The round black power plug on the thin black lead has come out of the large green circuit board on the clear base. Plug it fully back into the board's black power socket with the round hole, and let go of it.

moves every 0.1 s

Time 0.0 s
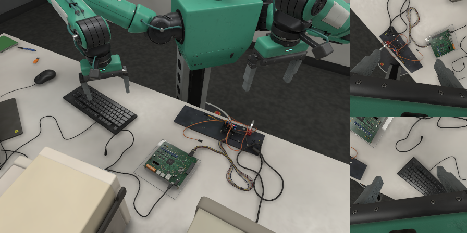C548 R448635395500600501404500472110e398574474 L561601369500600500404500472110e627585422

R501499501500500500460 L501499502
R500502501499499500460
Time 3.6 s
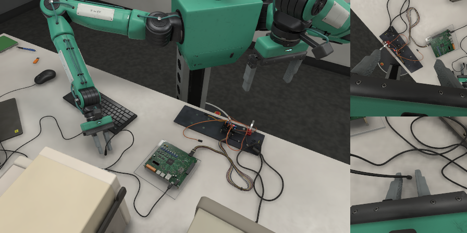C548 R435698382528572436424476440027e388606487 L561601369500600500404500472110e627585422

hold
R501499501500500500495
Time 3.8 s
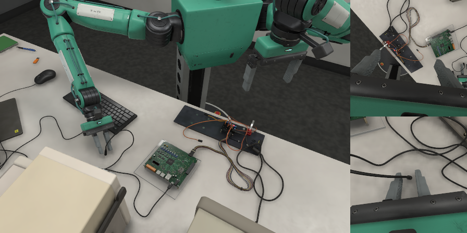C548 R435698382528572436424476440027e388606487 L561601369500600500404500472110e627585422

hold
R500499501500500501495
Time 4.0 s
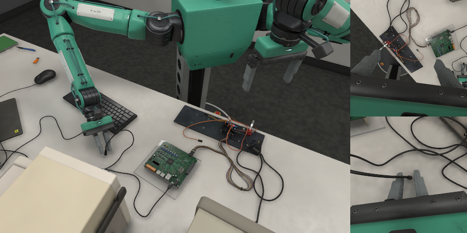C548 R435698382528572436424476440022e388606487 L561601369500600500404500472110e627585422

hold
R501499502500500500495
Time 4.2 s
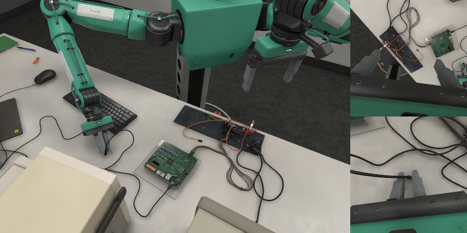C548 R435698382527572436424475440016e388606487 L561601369500600500404500472110e627585422

hold
R501499501500500500497
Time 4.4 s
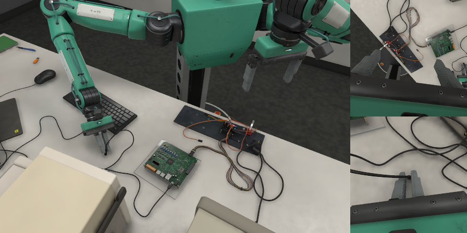C548 R435698382527572437424476440011e388606487 L561601369500600500404500472110e627585422

hold
R500499501500500500497
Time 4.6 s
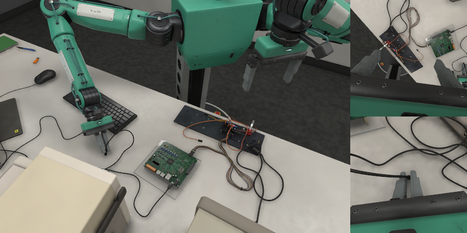C548 R435698382527572437424476440009e388606487 L561601369500600500404500472110e627585422

hold
hold
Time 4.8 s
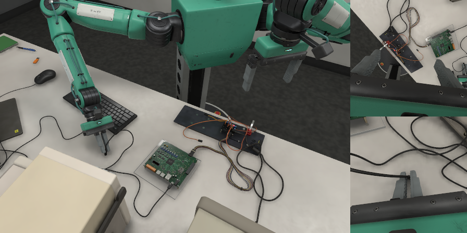C548 R435698382527572437424476440008e388606487 L561601369500600500404500472110e627585422

R501499501
hold
hold
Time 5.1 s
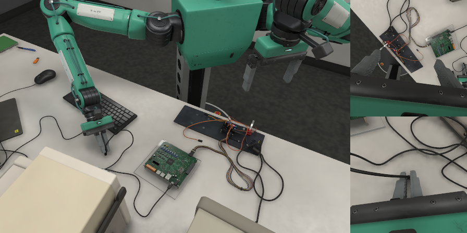C548 R435698382527572437424476440008e388606487 L561601369500600500404500472110e627585422

R501499501503500501500
R501499500506501501500
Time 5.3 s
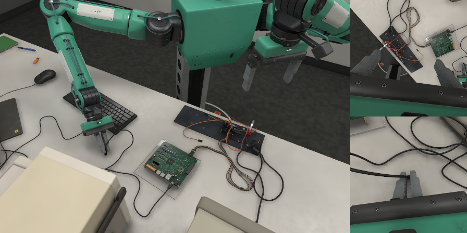C548 R435698382527574438424476439008e388605486 L561601369500600500404500472110e627585422

R502500499511501502500
R503500498515501503500e500496479
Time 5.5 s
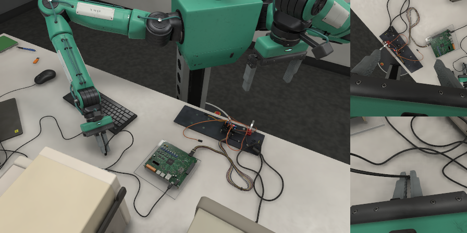C548 R435698382525579444424480438008e388602482 L561601369500600500404500472110e627585422

R503500499516502503500
R503500499516502503500
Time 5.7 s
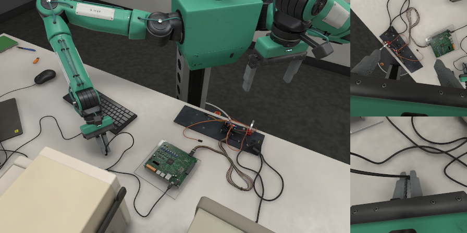C548 R436698381523586454423486437008e388603478 L561601369500600500404500472110e627585422

R503500499517502504500
R503500498516502504500
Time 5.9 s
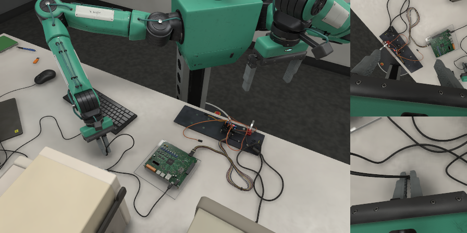C548 R436698381520592465423493437008e388605474 L561601369500600500404500472110e627585422

R504501497513501502500
R505502496509501501500
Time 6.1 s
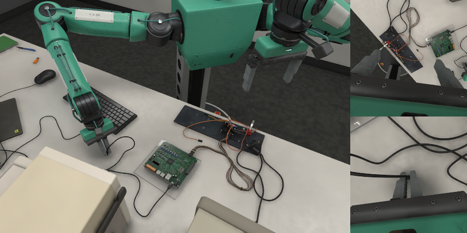C548 R437698380518595475422498437008e387607469 L561601369500600500404500472110e627585422

R506504495504501501500
R507505494
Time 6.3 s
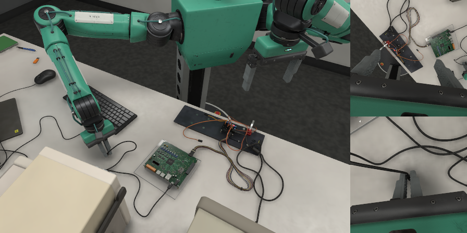C548 R438699379517596478422500438008e388609466 L561601369500600500404500472110e627585422

R507506494500500500500
R507507494
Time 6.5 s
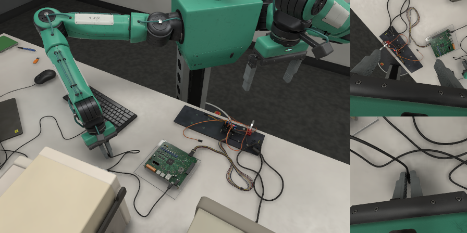C548 R439700378516596479422500438009e388610464 L561601369500600500404500472110e627585422

R507507495
R505508496
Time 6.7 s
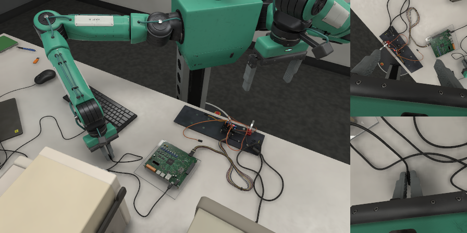C548 R440701377517596479422500438008e388611462 L561601369500600500404500472110e627585422

R504507497
R503505498
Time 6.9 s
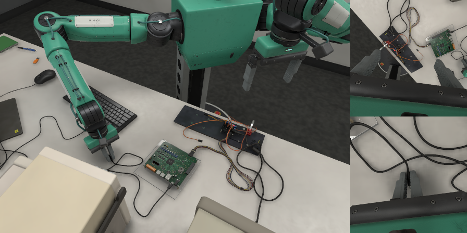C548 R440702376516596479422500438008e388612461 L561601369500600500404500472110e627585422

hold
hold
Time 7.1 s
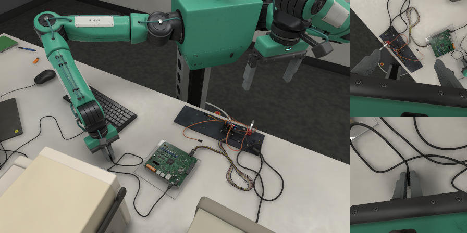C548 R440702376516596479422500438008e388612461 L561601369500600500404500472110e627585422

R502502499
R502498499
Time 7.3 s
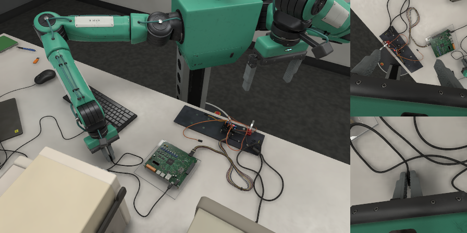C548 R440702376517596479422500438008e388612461 L561601369500600500404500472110e627585422

R503491499499501500500
R504482498499503502500
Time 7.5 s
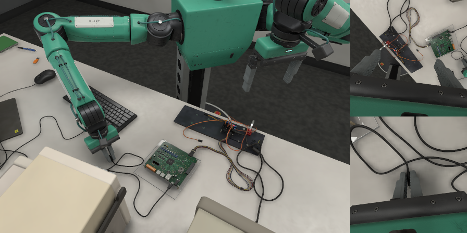C548 R441701375517596479421500438008e388612461 L561601368500600500404500472110e627585422

R507474494499508504500
R512472489499513506500
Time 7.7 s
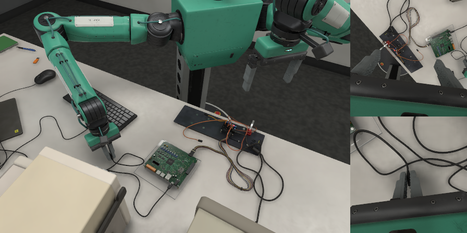C548 R442695374513597478418497443008e388612461 L561601369500600500404500472110e627585422

R518473482499519510500
R523474476499524512500
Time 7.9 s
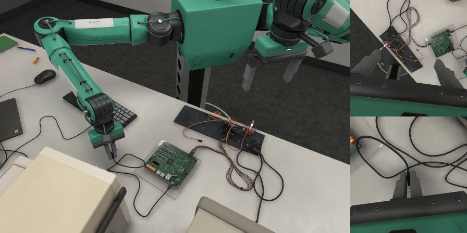C548 R446689370503597476411491454008e389616455 L561601369500600500404500472110e627585422

R528477473499526513500
R531481473499527513500
